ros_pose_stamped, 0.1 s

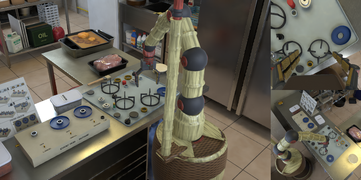R 520 -89 1008, 1 2 -100, -36 -93 -2, 123. Camera -733 832 1960, 70 -46 -54, -55 -84 1
pose: {position: {x: 0.5202, y: -0.0893, z: 1.0083}, orientation: {x: -0.983, y: 0.185, z: -0.002, w: 0.009}}
gripper: {position: 0.1228}

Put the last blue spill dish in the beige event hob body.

pose: {position: {x: 0.5224, y: -0.1585, z: 0.9935}, orientation: {x: -0.969, y: 0.249, z: -0.002, w: 0.000}}
